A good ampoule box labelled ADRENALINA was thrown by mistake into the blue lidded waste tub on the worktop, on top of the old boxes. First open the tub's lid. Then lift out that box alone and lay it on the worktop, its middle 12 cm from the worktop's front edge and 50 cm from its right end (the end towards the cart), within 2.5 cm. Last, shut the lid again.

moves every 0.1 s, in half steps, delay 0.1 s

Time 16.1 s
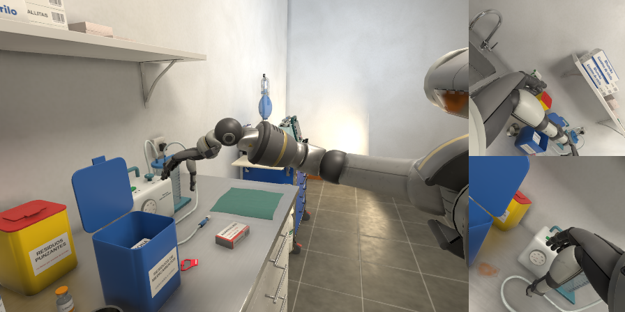C514 R457561420469595500408470525076t513495604i518584605m503583605r489584602l477584588e567555422 L465484283488503599596474513081t513510603i518411604m503411605r489410602l476412586e490551213

R434436484510486505500
R444444470509490503500
R455454452
R465466446503498501500
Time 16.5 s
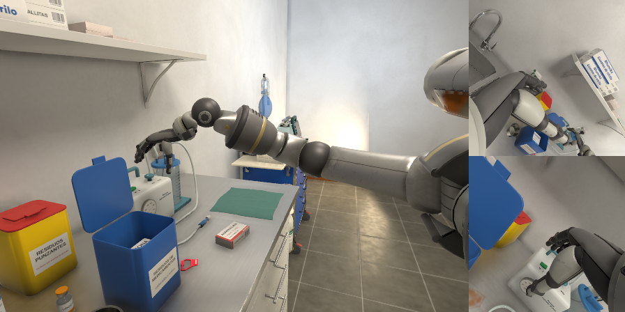C514 R443547415467594504407467514076t513495604i518584605m503583605r489584602l477584588e552548416 L465484283488503599596474513081t513510603i518411604m503411605r489410602l476412586e490551213

R477478455
R487486473
hold
hold
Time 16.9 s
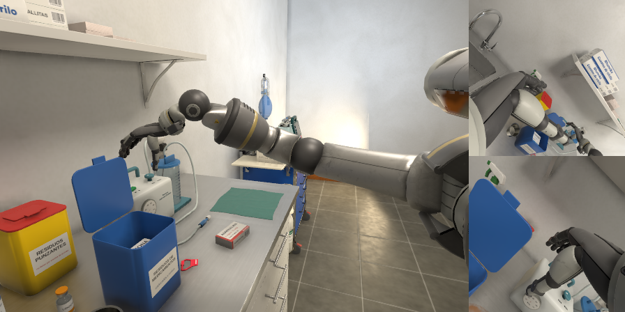C514 R439543407467594505407466513076t513495604i518584605m503583605r489584602l477584588e545544411 L465484283488503599596474513081t513510603i518411604m503411605r489410602l476412586e490551213

hold
R494500481
R484500459
R474498433
